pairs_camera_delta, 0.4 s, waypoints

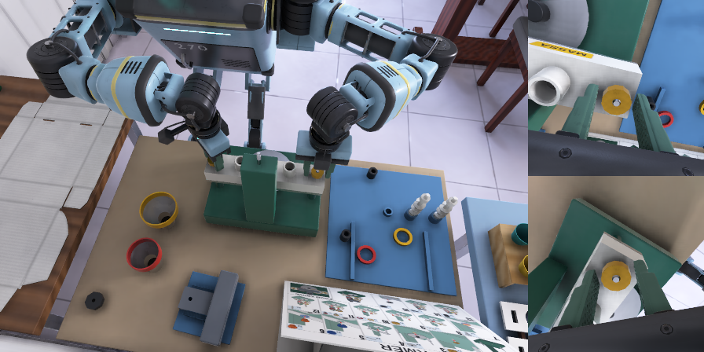R -121 -41 819, 1 51 86, -58 -70 42, 39. L 125 -11 798, 1 51 86, 99 11 -7, 39. Base. Camera 871, -1 -51 -86

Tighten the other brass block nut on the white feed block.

R: position x=-1 y=+0 z=-1 rotation rx=-0.5 ry=-24.1 rz=-41.0 | L: position x=+0 y=+0 z=+0 rotation rx=-0.7 ry=-24.1 rz=-40.8 | base forward=+0 left=+0 turn_left=+0.0
